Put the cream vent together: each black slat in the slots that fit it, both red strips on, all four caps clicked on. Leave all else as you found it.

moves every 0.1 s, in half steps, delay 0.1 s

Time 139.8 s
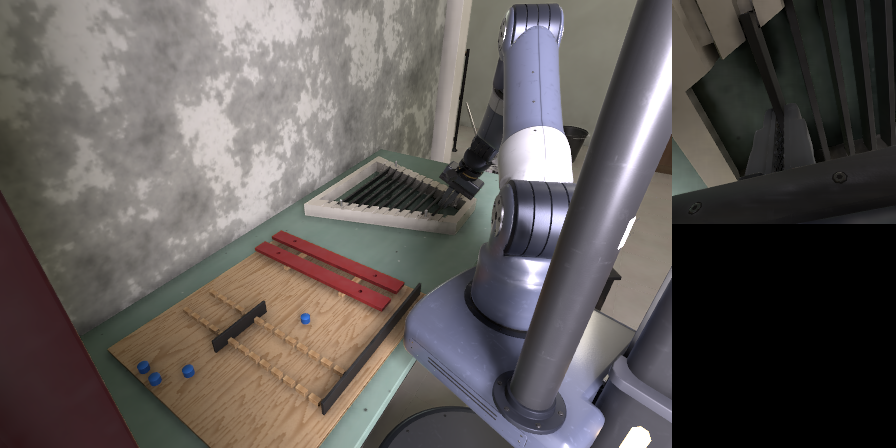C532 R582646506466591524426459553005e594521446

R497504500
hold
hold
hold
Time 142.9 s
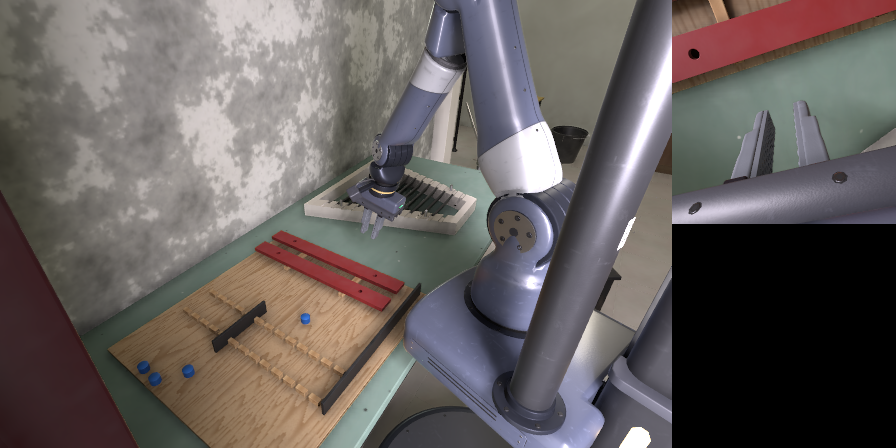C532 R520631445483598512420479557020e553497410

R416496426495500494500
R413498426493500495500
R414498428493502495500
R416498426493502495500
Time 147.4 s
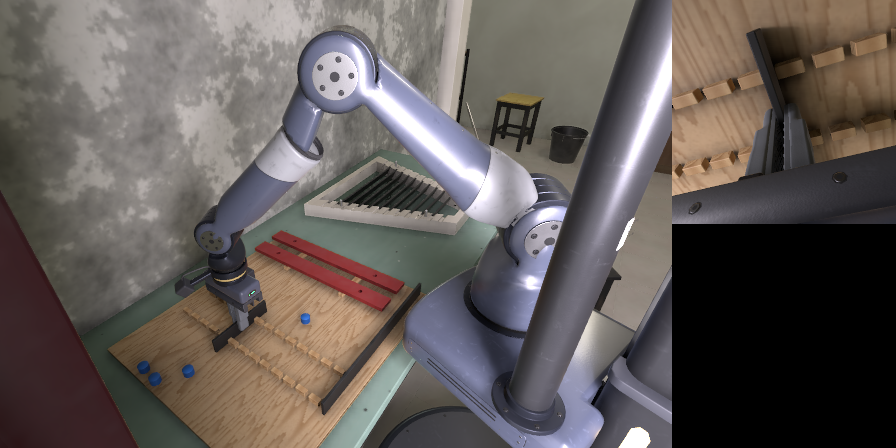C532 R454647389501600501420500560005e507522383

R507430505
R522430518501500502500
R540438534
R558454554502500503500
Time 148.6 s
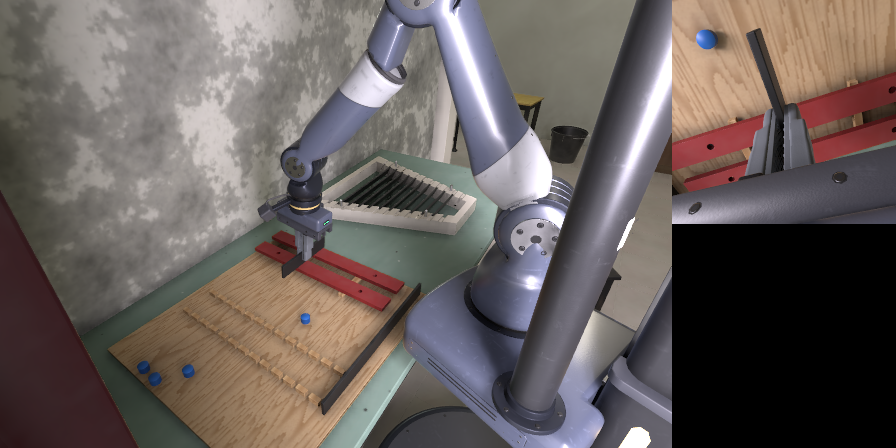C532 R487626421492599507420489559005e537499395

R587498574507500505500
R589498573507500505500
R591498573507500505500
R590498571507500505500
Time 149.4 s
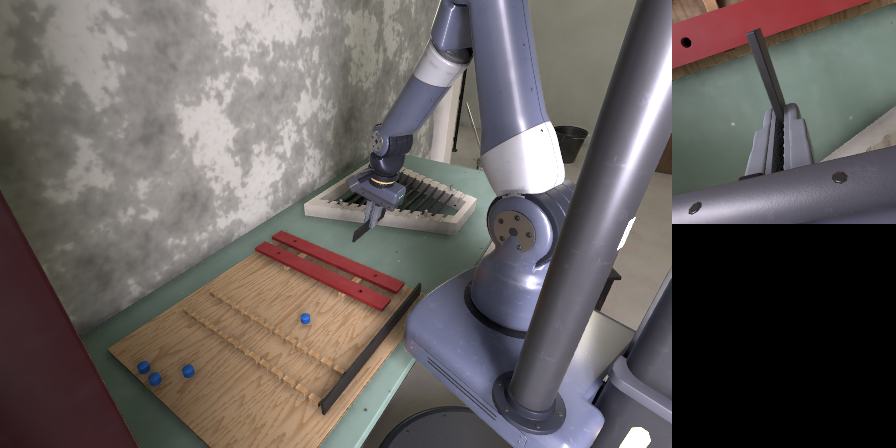C532 R525626452484597515421478557005e558495408

R592498567507500505500
R592498565507500505500
R595500565507500505500
R595498562507498505500
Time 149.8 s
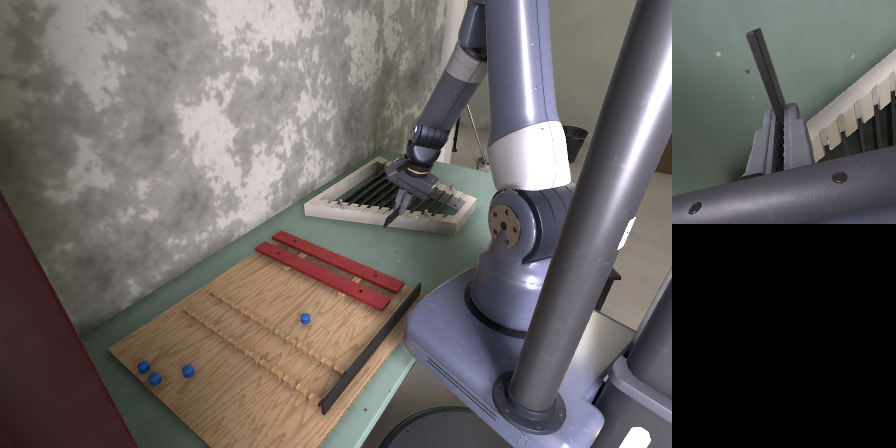C532 R545626466479596519422472556005e569495415

R594498560507498505500
R599498560507500505500
R596498556507500505500
R598496555507500505500
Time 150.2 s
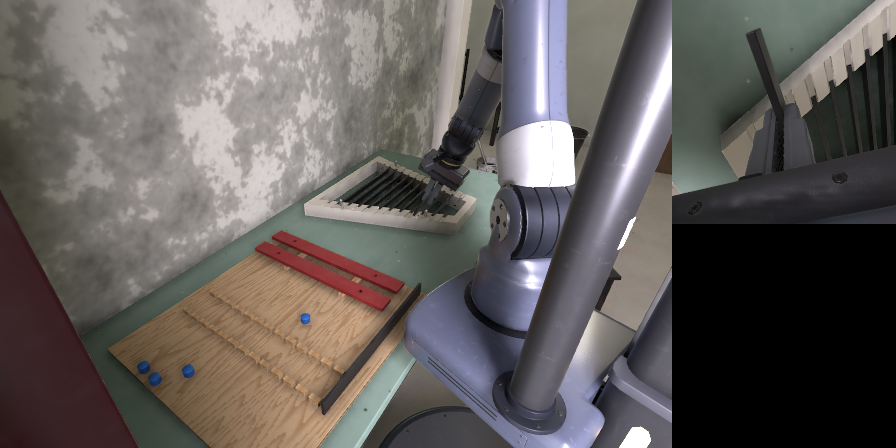C532 R566626480475594523423466555005e581498421

R596498554507500505500
R591506553505500503500
R578518550504500505500
R546538542502500503500
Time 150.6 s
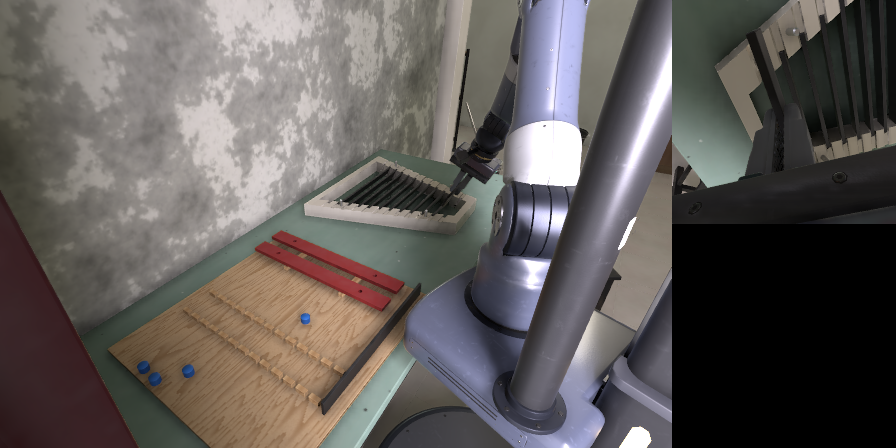C532 R586626491471592526425461553005e593503427

R519552533504500502500
R496546521
R489534512
R491516505
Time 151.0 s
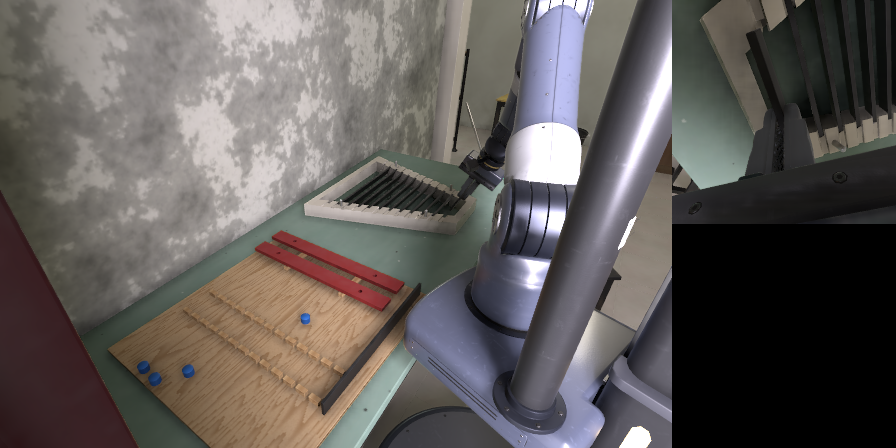C532 R592636499469591528426458552005e598512436

R497504500
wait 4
R499500498
R498500497
hold
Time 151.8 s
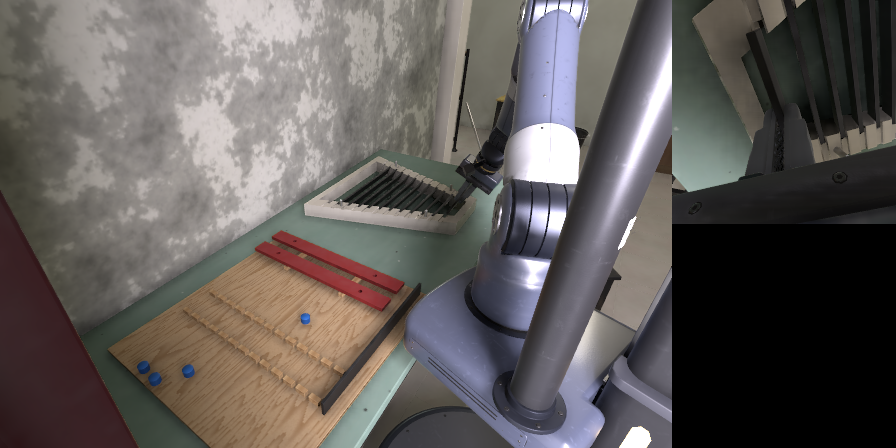C532 R591638500469591528425458552005e598513438

hold
hold
R497504502
R495508504
R495512504
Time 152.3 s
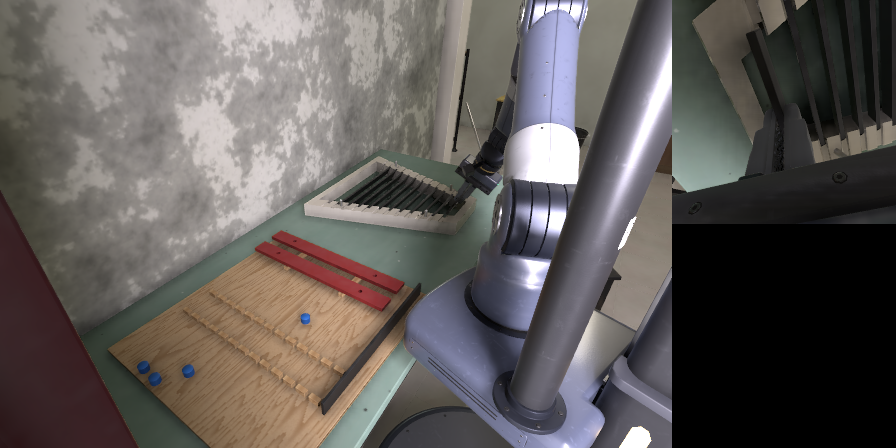C532 R591638500469591528425458552005e597513438

R495512504
R494510499
R493506495
R493506495
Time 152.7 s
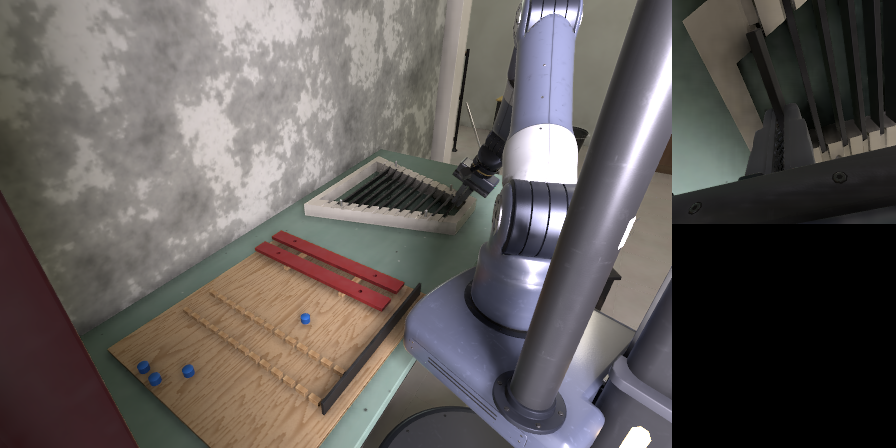C532 R590641500469591528426458552005e597515440

R493510501498500501500
R492514503497498502500
R494518505495498504500
R494520505495498504500
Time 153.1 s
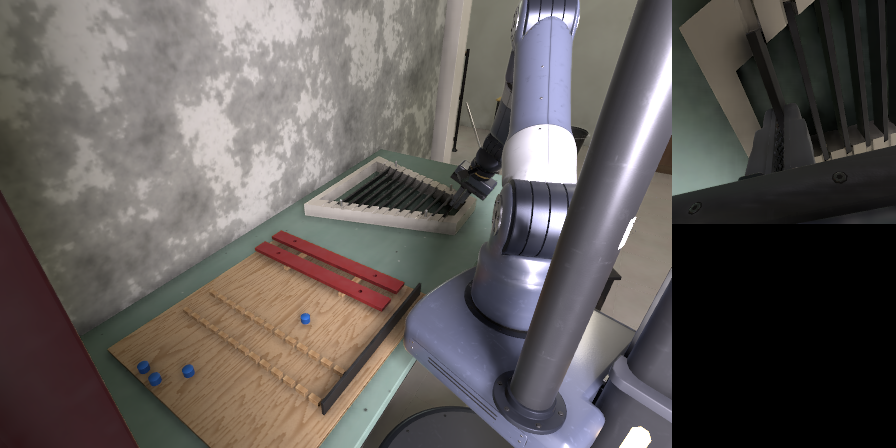C532 R589643500469591527426459552005e597517442

R492520506495498504500
R494514505
R495510504498498501500
R498504501
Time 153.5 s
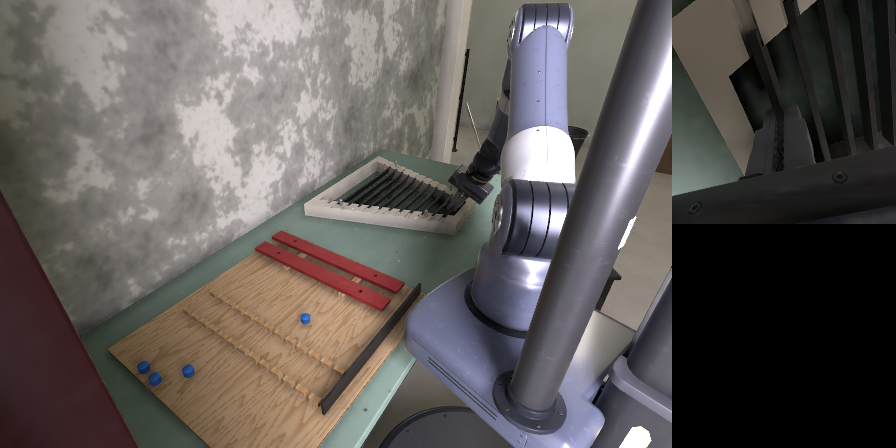C532 R587648502466591523426458553005e597522445

hold
hold
R499498498500500500510
R499498498500500500506
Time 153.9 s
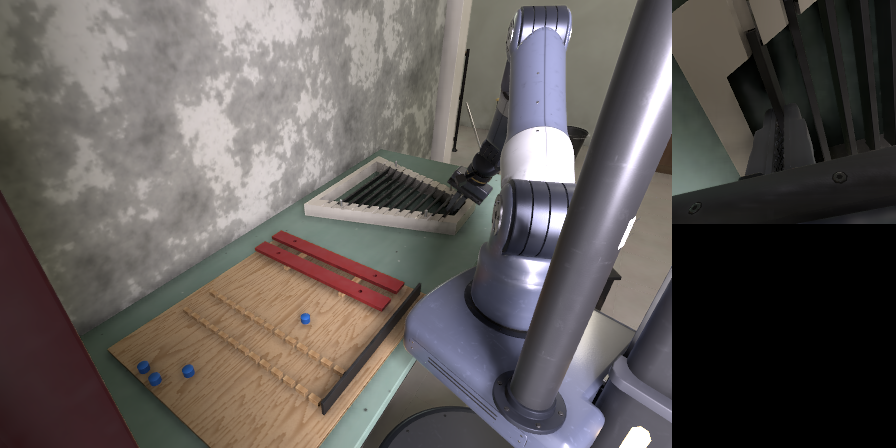C532 R587648502466591523426459552005e597522445

hold
hold
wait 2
R506484495
R513466490
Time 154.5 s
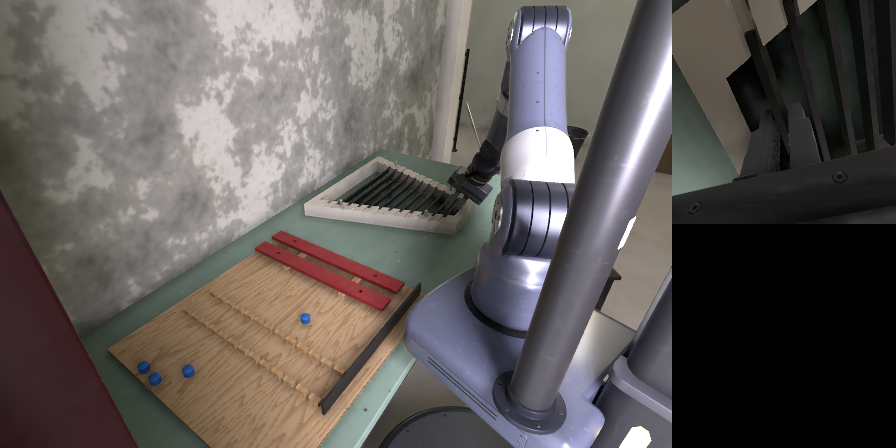C532 R587648502466591523426459552011e597522445

R515448483
R508440475
R483444465499500498500
R451454457498500497500
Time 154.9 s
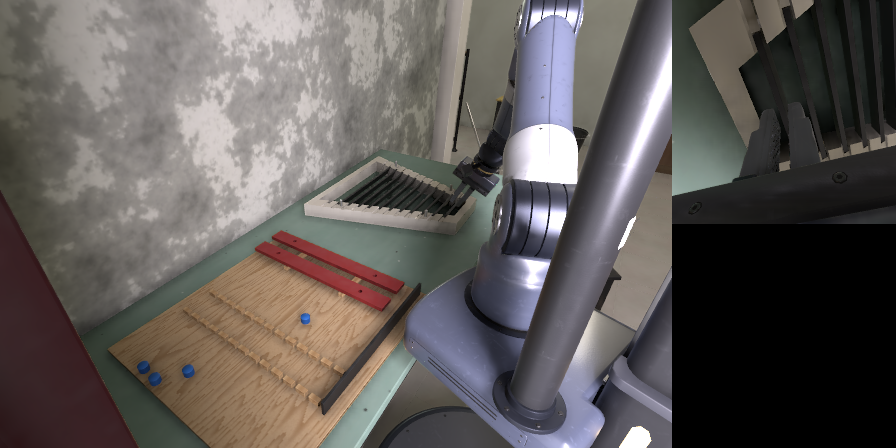C532 R589638499466591523426458552011e598514439

R424468453496500495500
R412478450496500495500
R406486450496500495500
R405490448496500495500
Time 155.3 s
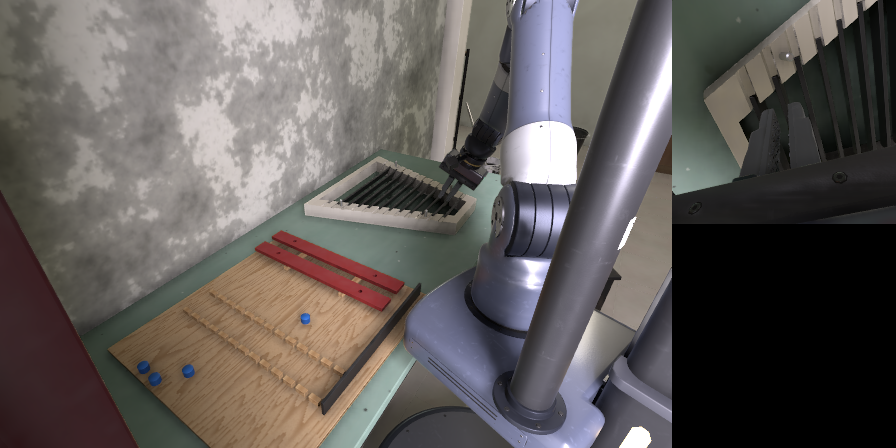C532 R575631489469592522424462553011e588505431

R402490445496500495500
R404490444496500495500
R409490440495500497500
R412490437495500497500
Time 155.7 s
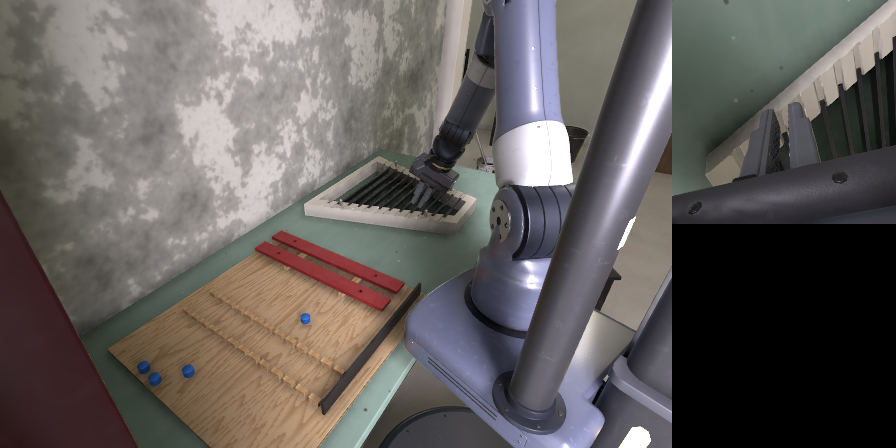C532 R552628476473594519423467554011e572499422

R415490435496500495500
R415490432495500494500
R420490428493500495500
R422490424495500497500
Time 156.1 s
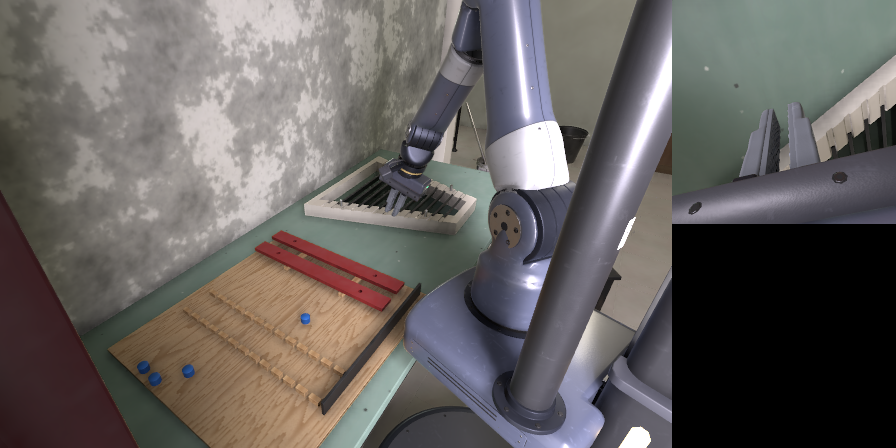C532 R536627464477596517422471555011e565496415

R425490422496500495500
R427488418496500495500
R431488414495500497500
R436488413493500495500
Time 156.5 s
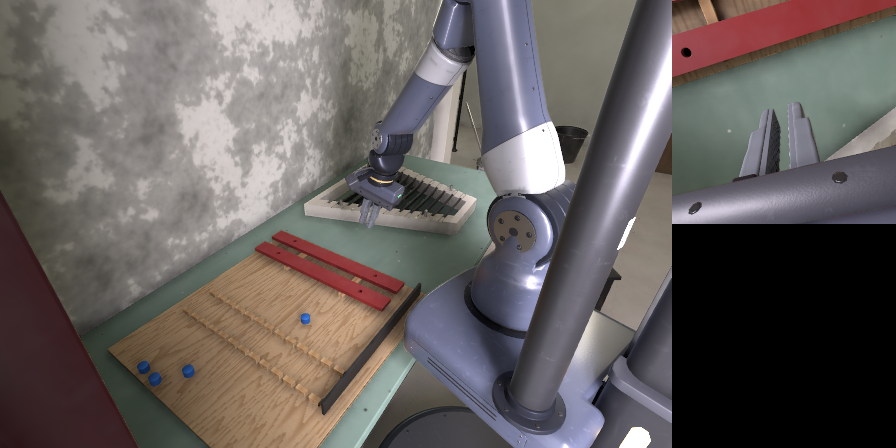C532 R519624447481597514420476555011e556494405

R441490409493500495500
R442490408496502495500
R447490404496502495500
R450490402493500495500
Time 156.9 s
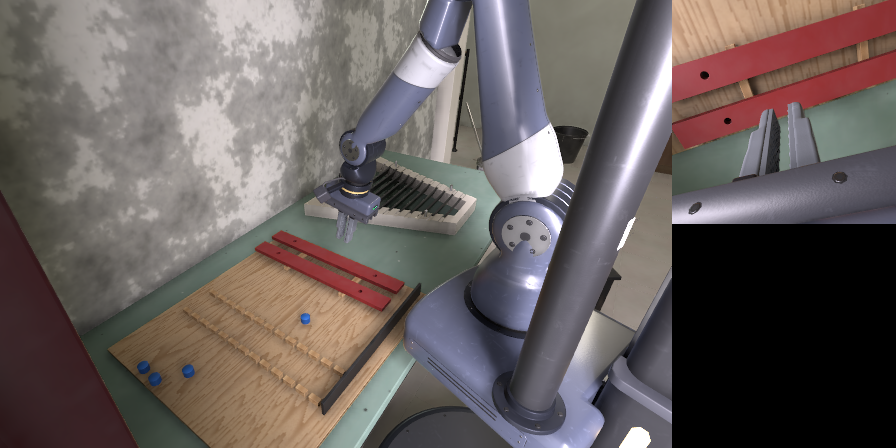C532 R505622428485598511420481556011e551492395

R456490400493500495500
R459488397493500495500
R463488396495500497500
R466490397495500497500
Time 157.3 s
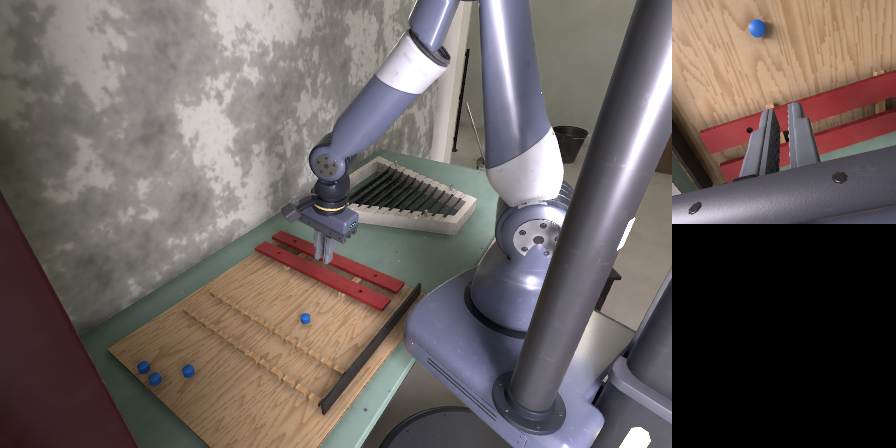C532 R495620406489599509419486557011e548492386

R469490394493500495500
R475490392493502495500
R480490391493502495500
R482490391493500495500
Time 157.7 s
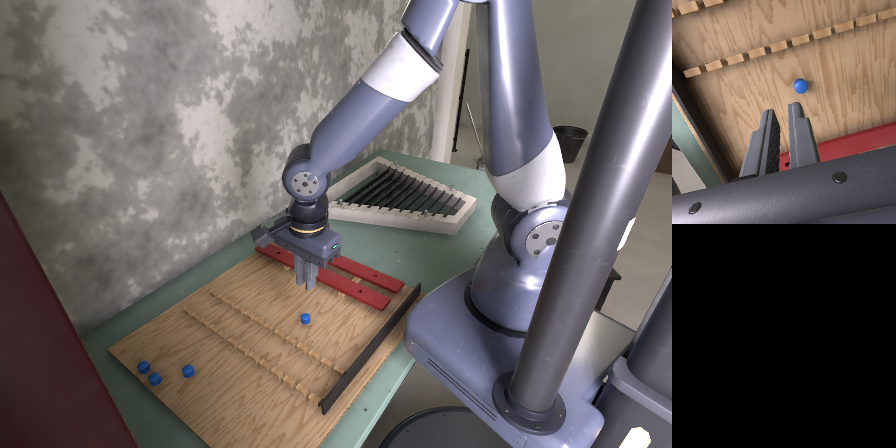C532 R488618380493600506418491557011e544492375

R485490392493500495500
R488490389495500494500
R490490391496500495500
R492490391495500497500
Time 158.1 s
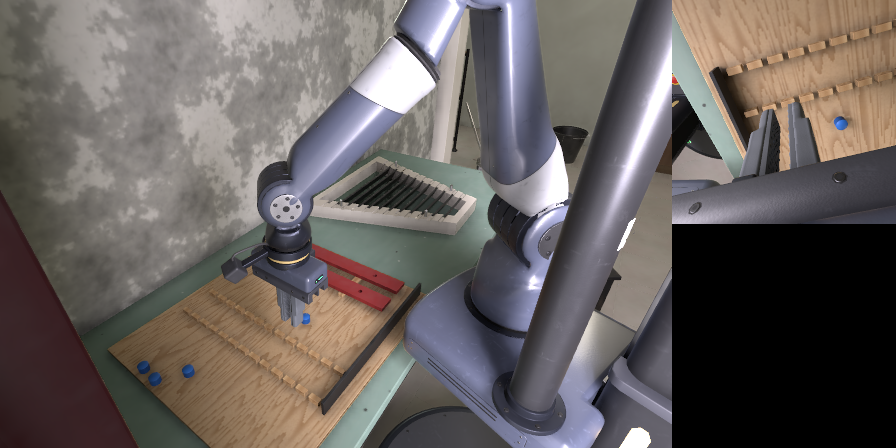C532 R485616360496600503418495557011e543493368

R495492401495500497500
R497494416495500497500
R496496437
R497496461498500497500
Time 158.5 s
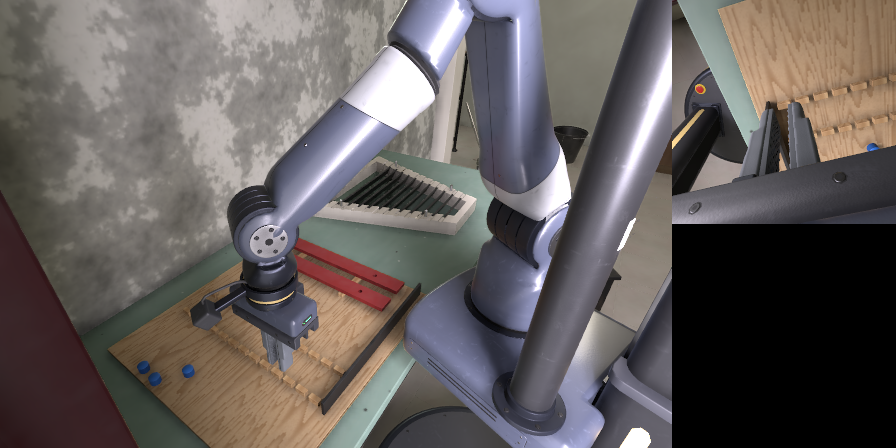C532 R483615338499600501418498557011e540496359

R501498482
R501500494
hold
hold
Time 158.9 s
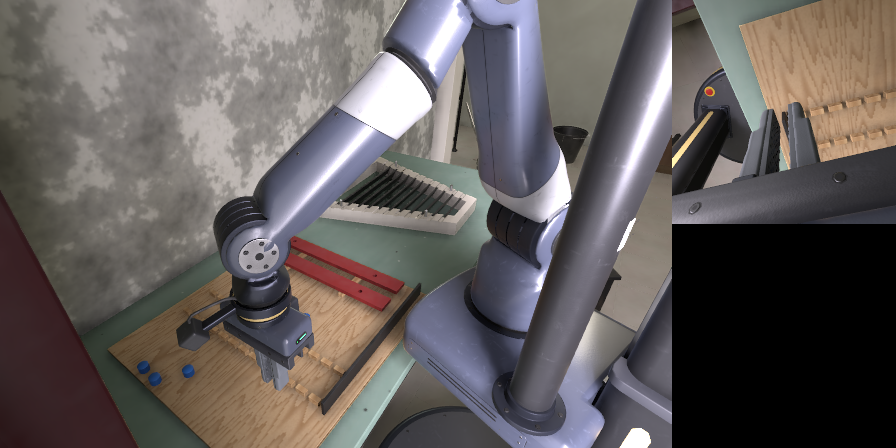C532 R483614333500600500418500557011e539497357

hold
R501498502
R502498503
R504498505
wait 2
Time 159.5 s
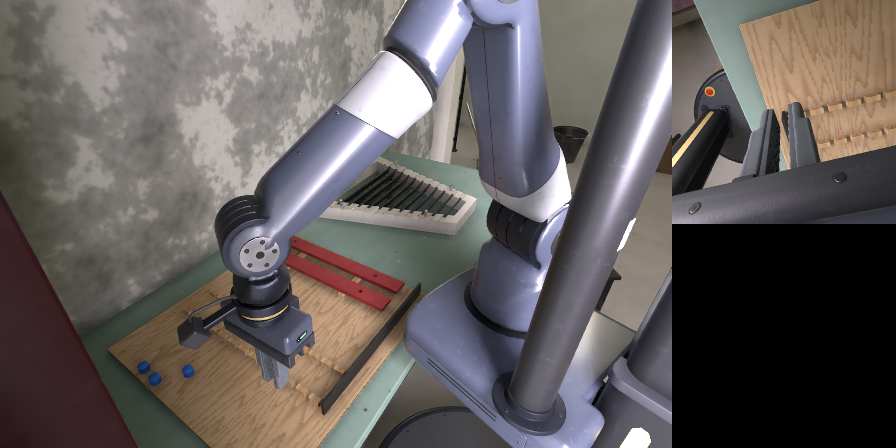C532 R483614333500600500418500557011e539496357

hold
B501497500
B502490500
B505479500
B508468500
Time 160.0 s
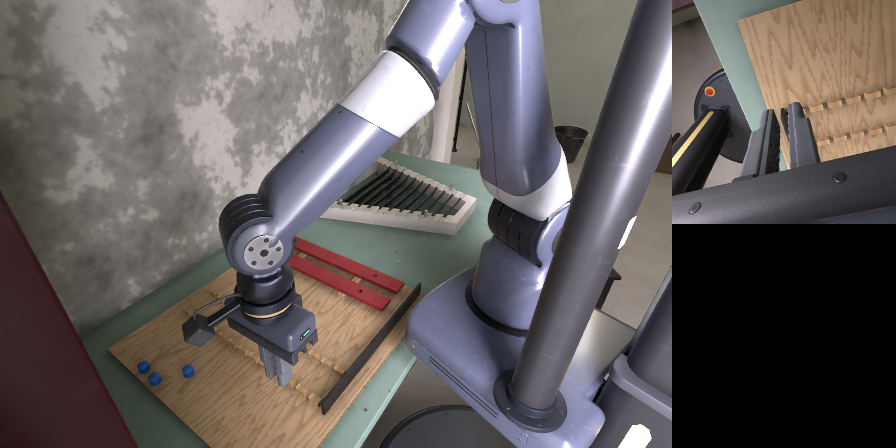C532 R486614336500600500418500557011e542496361

B510458500
B512450500
B513443500
B515439500
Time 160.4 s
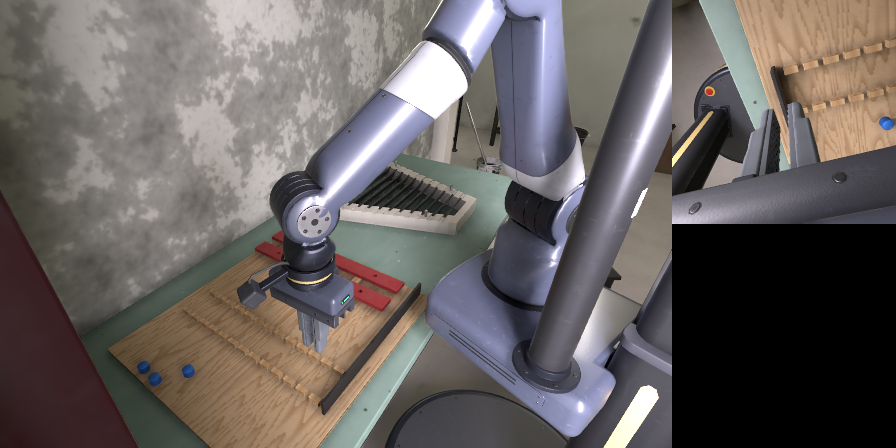C532 R498614350500600500418500557011e552496372

B515436500
B515436500
B515436500
R501498502 B515441500
